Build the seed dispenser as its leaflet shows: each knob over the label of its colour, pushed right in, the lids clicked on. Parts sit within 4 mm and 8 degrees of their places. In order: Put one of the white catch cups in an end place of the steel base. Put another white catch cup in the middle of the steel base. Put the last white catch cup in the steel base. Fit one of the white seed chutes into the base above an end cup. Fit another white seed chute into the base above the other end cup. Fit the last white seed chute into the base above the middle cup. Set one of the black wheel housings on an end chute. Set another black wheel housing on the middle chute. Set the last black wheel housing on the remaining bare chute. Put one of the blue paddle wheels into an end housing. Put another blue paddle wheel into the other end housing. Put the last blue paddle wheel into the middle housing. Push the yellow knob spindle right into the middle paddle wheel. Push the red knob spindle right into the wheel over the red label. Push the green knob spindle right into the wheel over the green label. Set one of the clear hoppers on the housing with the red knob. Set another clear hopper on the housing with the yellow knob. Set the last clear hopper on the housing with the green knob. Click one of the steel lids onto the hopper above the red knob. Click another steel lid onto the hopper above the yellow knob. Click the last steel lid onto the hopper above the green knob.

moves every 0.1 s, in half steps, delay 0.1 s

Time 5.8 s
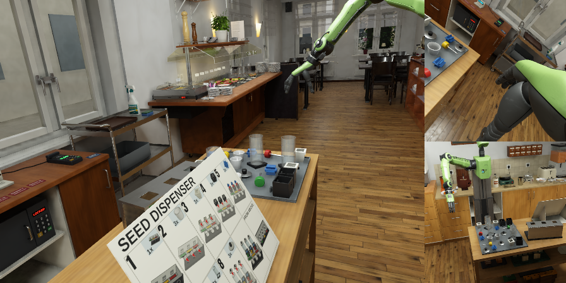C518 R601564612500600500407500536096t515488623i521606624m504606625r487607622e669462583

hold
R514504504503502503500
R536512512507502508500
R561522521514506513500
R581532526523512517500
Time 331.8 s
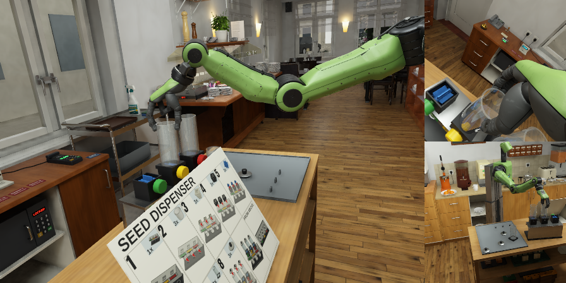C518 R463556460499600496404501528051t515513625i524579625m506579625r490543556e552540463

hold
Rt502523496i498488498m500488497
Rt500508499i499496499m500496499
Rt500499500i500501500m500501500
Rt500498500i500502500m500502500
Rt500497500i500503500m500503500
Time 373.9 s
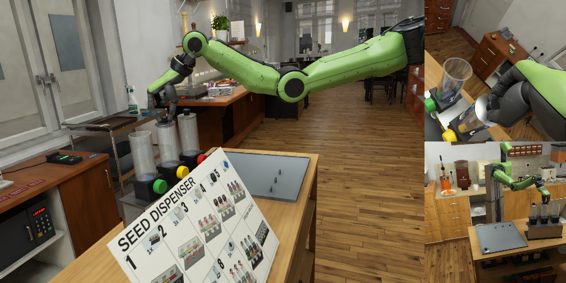C518 R463550458498600499401498513011t513532624i523558625m506558625r490543556e553534462

R500522500t503522492i498487495m500490495
R500528500501502498500t503524490i498486494m500489494
R498532499t504525490i498485494m500488494
R497538501i497485494
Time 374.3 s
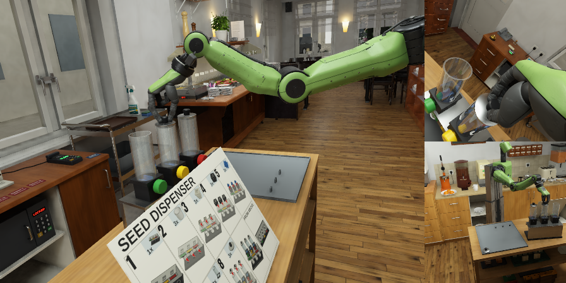C518 R463550459497600499401497514011t513532623i524558625m506558625r490543556e553534462

Rt504526490i497487495
hold
R496528498500500496500
R498518499
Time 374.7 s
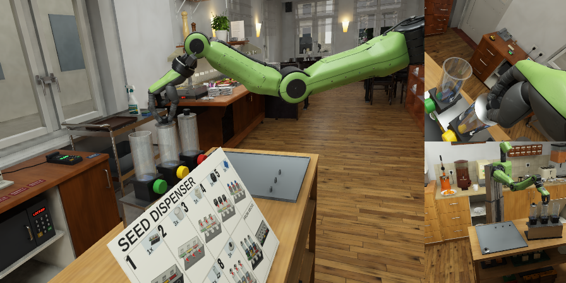C518 R463550459497600499401497514011t514533623i524559625m507558625r490543556e554535462

R498510499
R498506499
R498504499
hold
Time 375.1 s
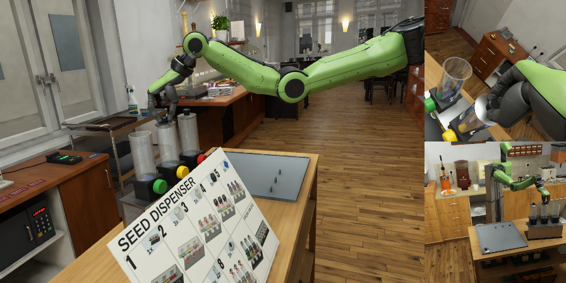C518 R463550459498600499401499514011t514532623i524558625m507558625r490543556e553534462

hold
Rt503520493i498490496m499490495
Rt501507498i499497499m499497499
Rt500499500i500501500m500501500
Rt500498500i500502500m500502500
Rt500497500i500503500m501503500
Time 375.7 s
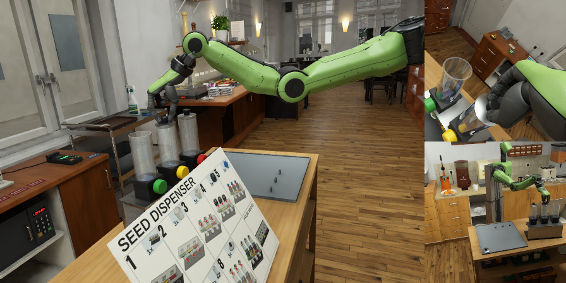C518 R463550459498600499401499514014t514531624i525560625m507559625r490543556e553534462

Rt500496500i500504500m501504500
Rt501490500i500511500m500512500r500498504
Rt501489501i500512500m500513500r500497506
Rt502489501i499511500m499512500r500497507
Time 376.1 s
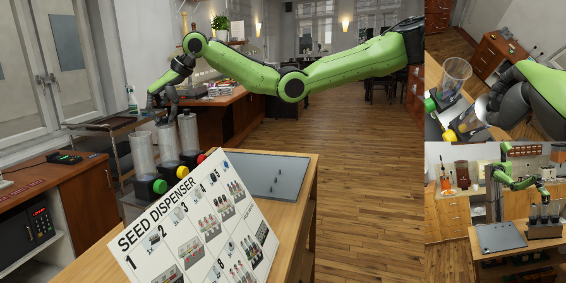C518 R463550459498600499401499514026t514526623i524567625m507567625r490542558e553534462

Rt501492501i499507500m499507500r500499506
R500502500t500498501i499500500m499501501r500500504
R500492500t500509500i500496500m499497500
R500478500500498500500t500521496i499491499m500491498r500501498
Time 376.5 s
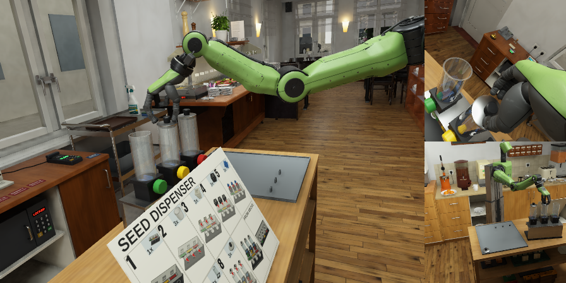C518 R463550458499600499401499514040t516519624i523574625m506575625r490540565e553534462

R500460500t502528492i499487497m500487496r500500497
R502454501m500489497r500500497
R501460507498502499500t499486503i501505501m500504502r500500503
R501472518498504499500
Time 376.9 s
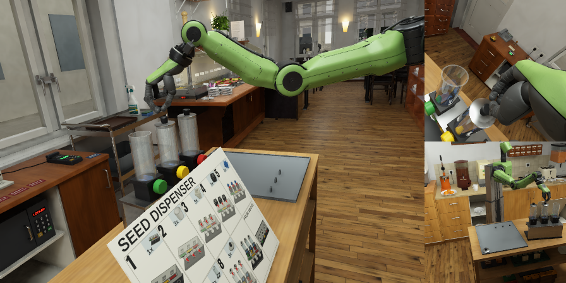C518 R463541459499600498401499513005t517543619i523563623m506563623r490540563e552528462

R501484542499510497500
R503494565498516495500
R506502593498522495500
R508508612498526495500
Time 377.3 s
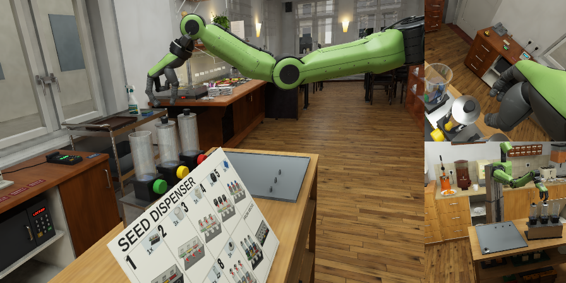C518 R463539469501600497402502521031t515524624i524570625m506570625r490540566e552525466

R511514624498530495500
R514514627495532496500
R517514627496532498500
R519514626498532499500
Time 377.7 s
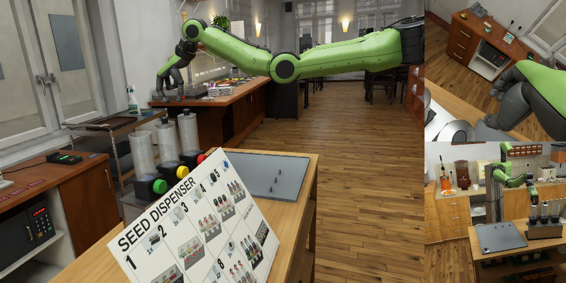C518 R466542497503600493411506544032t515523624i524571625m506571625r490540566e554522480

R524514625497530501500
R525514628497530503500
R526514626498530505500
R529514623499530506500
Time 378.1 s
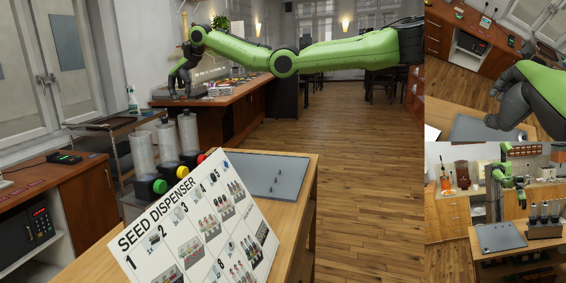C518 R471545524500600491422506563032t515523624i524571625m506571625r490540566e557519492

R532514622500532509500
R534514619499530511500
R531512609499528511500
R531508596499524511500
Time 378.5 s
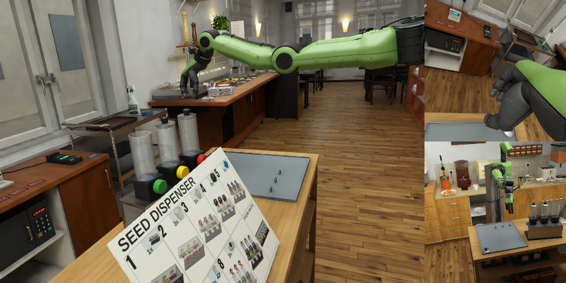C518 R477548546493599490435503576032t515523624i524571625m506571625r490540566e561518501

R526506573502518510500
R520506553504514506500
R509504528503508503500
hold
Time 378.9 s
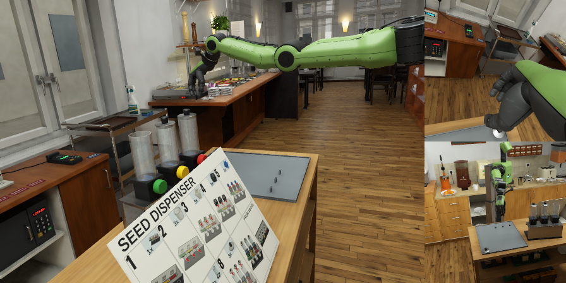C518 R482549561486599493446498584032t515523624i524571625m506571625r490540566e565517508

hold
hold
R501500498
hold
B500500498
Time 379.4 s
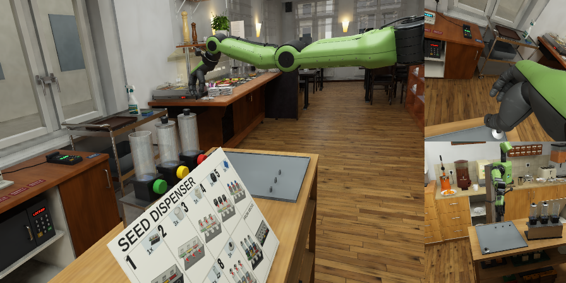C518 R482549561486599493446498584032t515523624i524571625m506571625r490540566e565517508

B500500490
B500500479
R503498503 B500500467
B500500457
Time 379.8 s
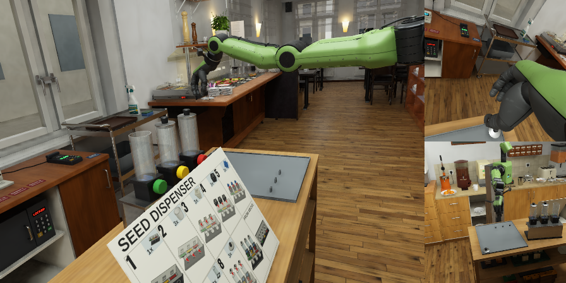C518 R487549567486599494449498586032t515523624i524571625m506571625r490540566e570517513

B500500447
R502500501 B500500439
R502498501 B500500432
R502498501 B500500426
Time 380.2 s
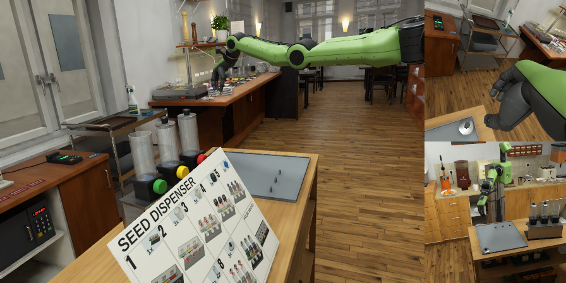C518 R508549590485599496461498592032t515523624i524571625m506571625r490540566e581517523

B500500422
R502500501 B500500419
B500500417
B500500418
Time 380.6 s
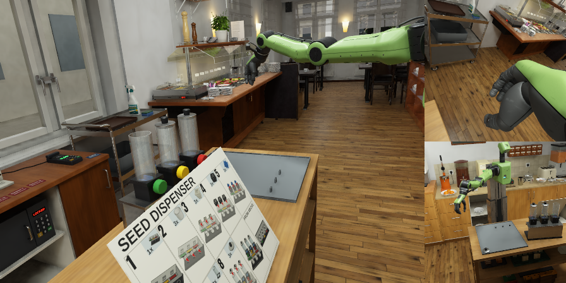C518 R549549620484599499482498598032t515523624i524571625m506571625r490540566e606517539

B500500419
B500500423
B500500427
B500500434
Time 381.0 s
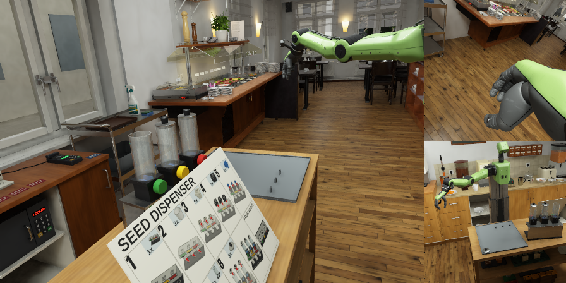C518 R604549643484599503509498600032t515523624i524571625m506571625r490540566e641517550

B500500441
B500500450
R496500498 B500500459
R495500498 B500500470
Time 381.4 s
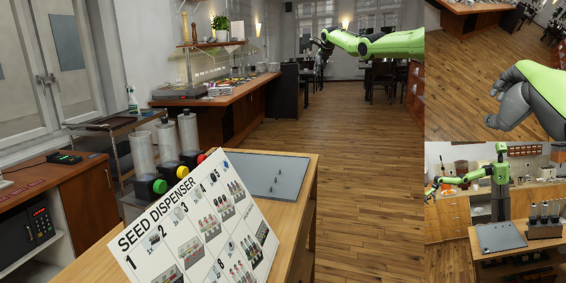C518 R638549649485599505523498597032t515523624i524571625m506571625r490540566e657517552

B500500481
R495500498500500500500
hold
R496498498
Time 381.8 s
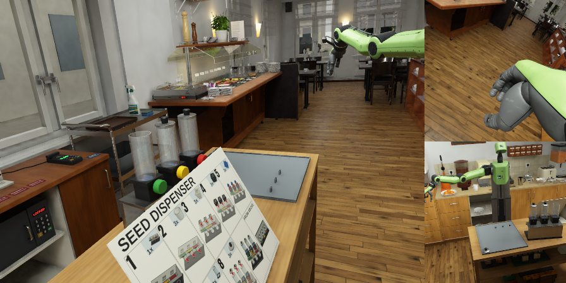C518 R652549650485599506529498596032t515523624i524571625m506571625r490540566e665517552

hold
hold
hold
B500500503
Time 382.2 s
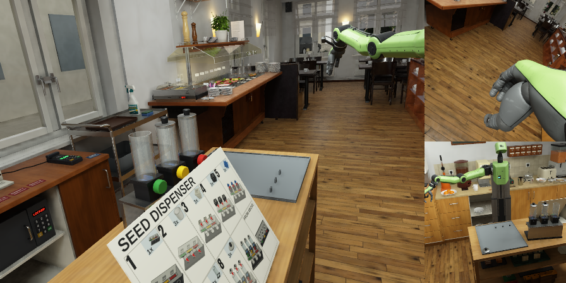C518 R651549650485599506529498596032t515523624i524571625m506571625r490540566e664517552

B502500511
B504500524
R494500499 B506500538
B507500551
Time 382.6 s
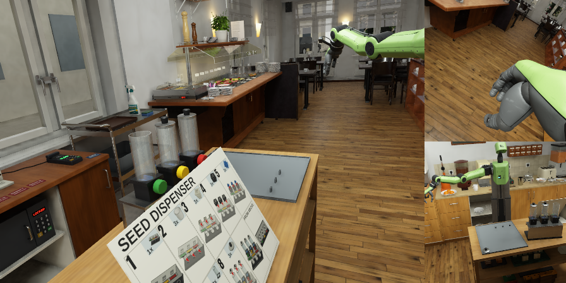C518 R644549650485599506526498596032t515523624i524571625m506571625r490540566e660517553

R492500498 B508500561
R495500498 B509501569
B510501574
R497498497 B511501577
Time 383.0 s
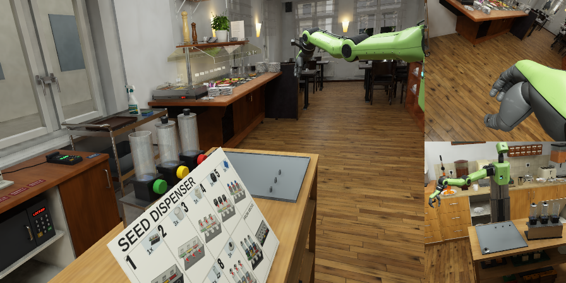C518 R602549645484599503510498600032t515523624i524571625m506571625r490540566e635517552

B512501579
B512501579
B511501577
B510501571
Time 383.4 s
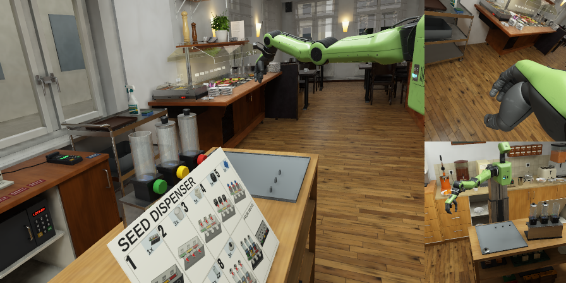C518 R549549628484599500487498599032t515523624i524571625m506571625r490540566e602517545

B509501563
R504498502 B508501554
B506500543
B504500531
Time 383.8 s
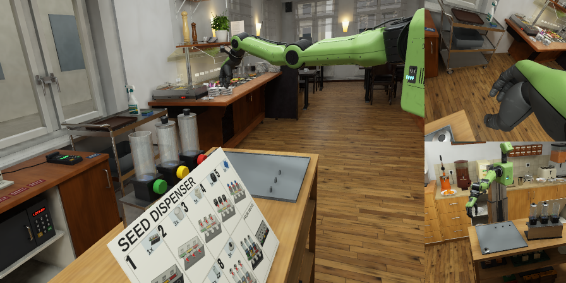C518 R506549602485599496467498594032t515523624i524571625m506571625r490540566e573517531

R504498502 B502500518
R505498502
R506498505
hold
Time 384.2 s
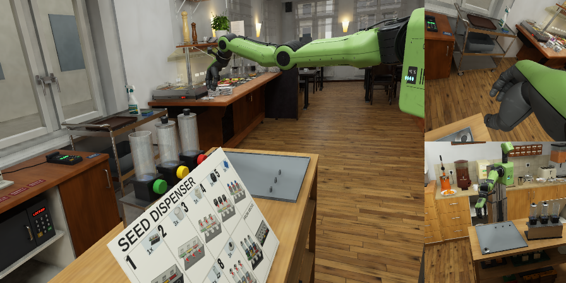C518 R497549596485599496463498593032t515523624i524571625m506571625r490540566e570517528

hold
hold
hold
hold
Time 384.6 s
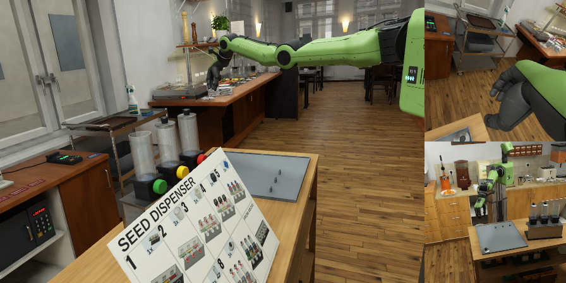C518 R498549596485599496463498593032t515523624i524571625m506571625r490540566e570517529

hold
hold
R500504500
R500512500e500512500
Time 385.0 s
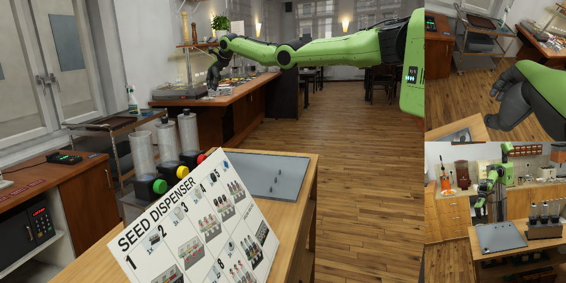C518 R498549596485599496463498593032t515523624i524571625m506571625r490540566e570517529

R501524498e500526500
R501534498e500538500
R500542500e500542500
R500552500e500546500
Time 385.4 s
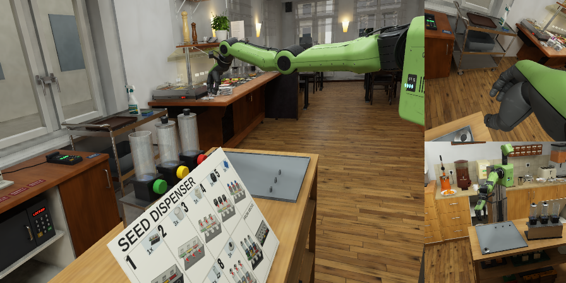C518 R498555596485599496463498593032t515523624i524571625m506571625r490540566e570521528

R501556498e500548500
R501554498e500548500
R501546498e500546500
R501546498e500546500
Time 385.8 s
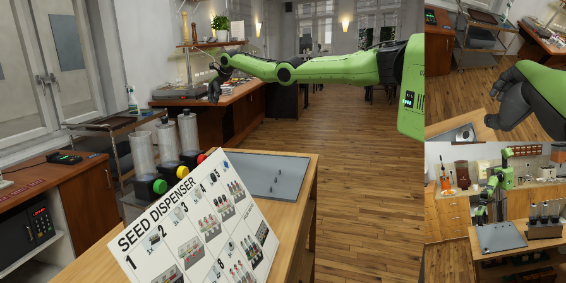C518 R498566596485599495463499593032t515523624i524571625m506571625r490540566e570531528

R501546498e500546500
R501546498e500546500
R500548500e500546500
R500548500e500548500
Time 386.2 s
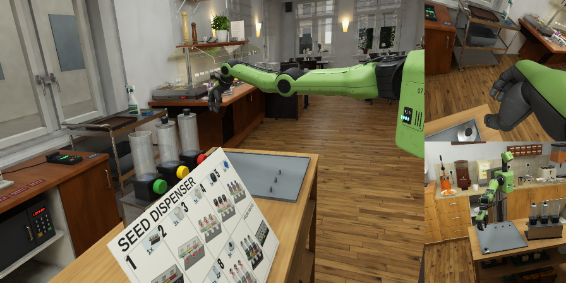C518 R498576596485599496463498593032t515523624i524571625m506571625r490540566e570541528

R501546498e500546500
R501546498e500548500
R501548498e500548500
R501548498e500546500
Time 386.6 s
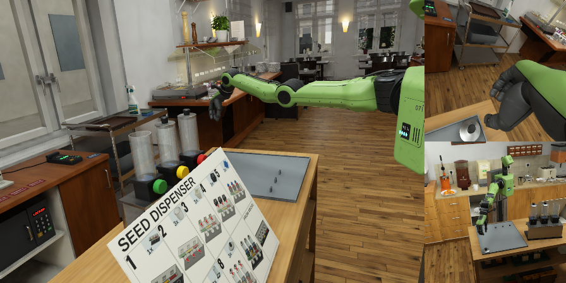C518 R498586596485599496463498593032t515523624i524571625m506571625r490540566e570551528

R503546499e500546500
R502544501e500546500
R502544501e500546500
R501540498e500546500
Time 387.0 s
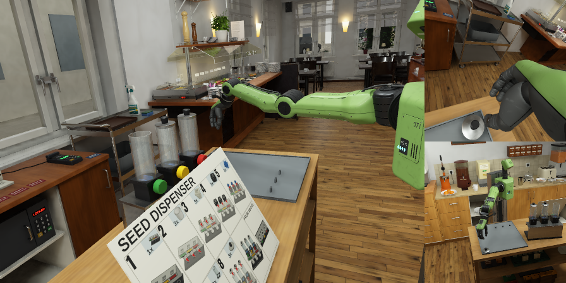C518 R498597597485599496463498593032t515523624i524571625m506571625r490540566e570564528

R501532498e500542500
R501522498e500530500
R500510500
hold
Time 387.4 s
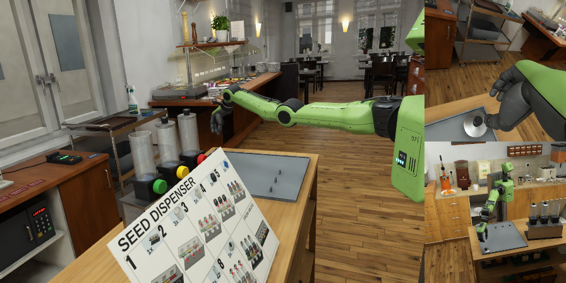C518 R498602596485599496463498593032t515523624i524571625m506571625r490540566e570570529

hold
hold
R498524499t500499500m500501500
R496546498499500497500
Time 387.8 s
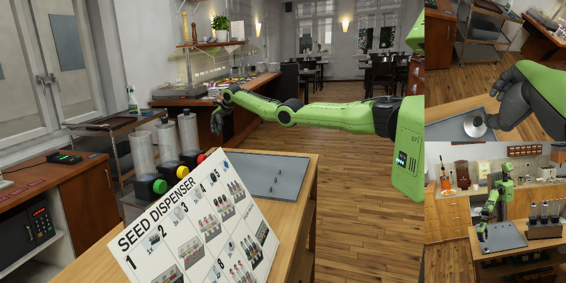C518 R498602596484599496463498593032t515523624i524571625m506571625r490540566e570570529

R496568498
R496576498499502497500e496518494
R499572497e496508494
R501558498501500498500
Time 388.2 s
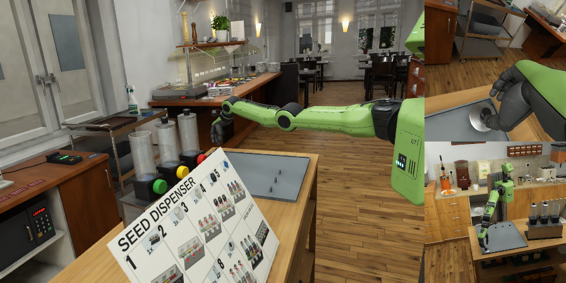C518 R497616596487599495463500593033t515523624i524571625m506571625r490540566e569574528

R502546496
R501530498500500500500
R500516500
hold
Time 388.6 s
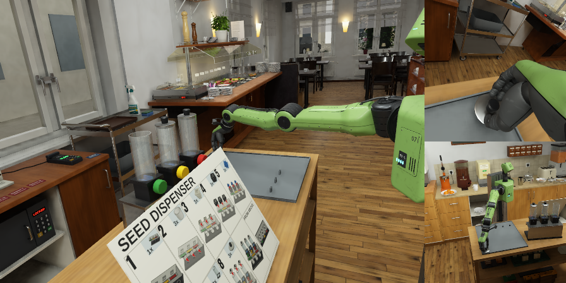C518 R497625596487599495463500593033t515523624i524571625m506571625r490540566e569574527

Ri500501501
hold
Rt500503500i500497500m500497501
Rt500504501i500494500m500497501
Ri500494500m500496501
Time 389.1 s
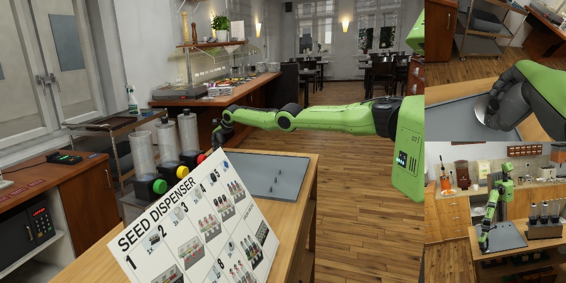C518 R497625596487599495463499593031t515524624i524570626m506570625r490540566e569574527

Rt500504500i500495500m500496500
Rt500506500i500494500m500495501
Rt500501500i500494500m500495500
Ri500494500m500495500
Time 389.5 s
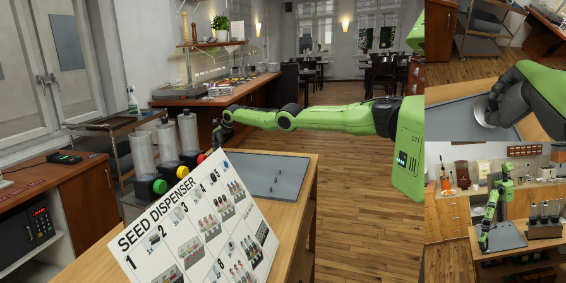C518 R497624596487599496463499593022t515527625i524562626m506566626r490540566e569574527

Ri500494500m500494500
Ri500494499
Ri500493499m500495500
Ri500499500m500494500
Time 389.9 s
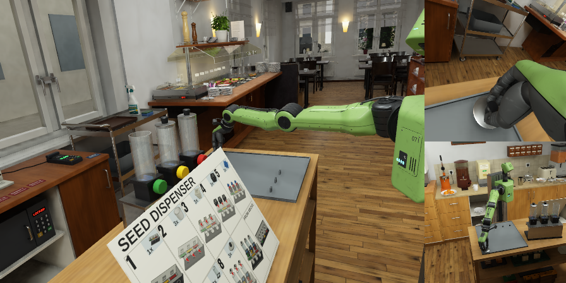C518 R497624596487599496463499593018t515525625i524556626m507560625r490540566e569574527

Rm500495500
Rm500495500
Rm500494500
hold
Rt500506499i499497499m500499499
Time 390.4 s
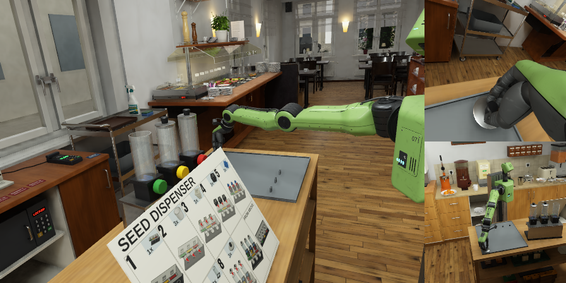C518 R497624596487599496463499593016t515525625i524556626m507555626r490540566e569574527

Rt501517496i498492497m499496497r500500498
Rt502527491i497488495m499491494r500500497
R501502498t503532488i497485493m498487493
R500488500r500500497
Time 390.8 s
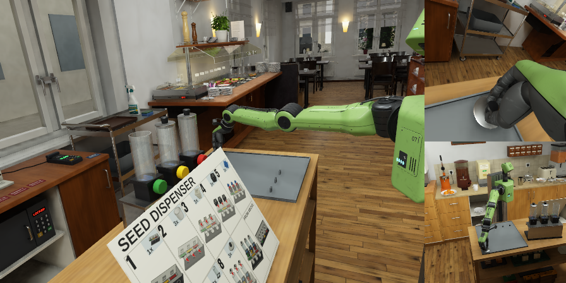C518 R497625596487599495463500593011t515528624i524555626m506555624r490540564e569574527

R500470500i496485494r500500497
R500440500t503521493i496487495m502493497
R499418497t503519494m502494498r500500497
R495406491500496504500i497485494e501480503
